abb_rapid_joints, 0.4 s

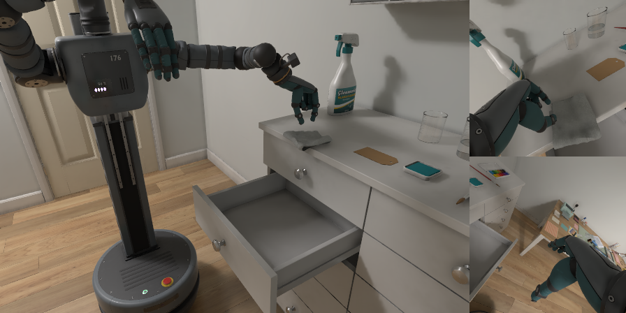R joints 122 6 -83 83 -96 96 -104, 445 65 1096, 0 0 -100, 100 0 0, 96, tips 15 -12 123, 21 106 124, 4 106 125, -13 107 122, -28 104 102. L joints 56 78 -48 104 43 -100 106, 434 477 905, 22 3 -97, -6 -100 -5, 13, tips 15 -27 124, 15 -66 126, 6 -44 74, -10 -40 66, -21 -39 59. Torso joints 636. Camera 1058 -113 1196, -79 43 -44, 50 87 -3
T_ROB_R: MoveAbsJ [122.3,6.0,-82.6,82.7,-95.6,96.2,-103.8], vmax, fine, tool0;
T_ROB_R: g_MoveTo 96.0;
T_ROB_R: Set_thumb [14.9,-12.0,123.1];
T_ROB_R: Set_index [21.1,105.6,124.2];
T_ROB_R: Set_middle [3.9,106.3,125.3];
T_ROB_R: Set_ring [-12.6,106.7,121.6];
T_ROB_R: Set_little [-28.2,104.3,102.2];
T_ROB_L: MoveAbsJ [56.2,77.7,-48.4,103.7,43.0,-100.2,106.2], vmax, fine, tool0;
T_ROB_L: g_MoveTo 13.3;
T_ROB_L: Set_thumb [14.9,-26.7,124.4];
T_ROB_L: Set_index [15.4,-66.4,125.5];
T_ROB_L: Set_middle [6.3,-43.6,74.3];
T_ROB_L: Set_ring [-9.6,-40.1,65.7];
T_ROB_L: Set_little [-21.5,-39.1,59.5];
Set_torso [636.4];

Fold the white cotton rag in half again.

T_ROB_L: MoveAbsJ [53.0,79.8,-47.7,103.8,47.8,-97.7,113.0], vmax, fine, tool0;
T_ROB_L: g_MoveTo 14.1;
T_ROB_L: Set_thumb [14.6,-26.6,125.0];
T_ROB_L: Set_index [15.2,-67.0,125.6];
T_ROB_L: Set_middle [6.2,-42.7,74.1];
T_ROB_L: Set_ring [-9.7,-39.6,65.8];
T_ROB_L: Set_little [-21.7,-39.1,59.6];
